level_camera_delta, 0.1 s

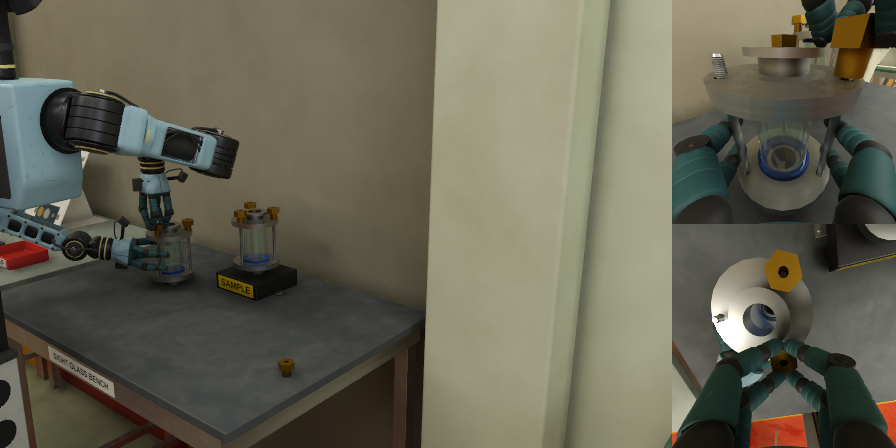R -458 444 1607, -1 100 0, 63 0 -78, 0, tips 19 -8 130, 19 8 129, -19 8 130, -19 -6 130. L -456 543 1650, 97 17 16, 16 0 -99, 84, tips 19 50 132, 19 -51 132, -19 -51 132, -19 50 132. Base. Camera 617, 0 27 96, 100 0 0

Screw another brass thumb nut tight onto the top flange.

R500499500499576499500t500504499i500497499m500493497r500504498 L499500500500500500485t500479501i500532499m500529499r500474499 B500500500
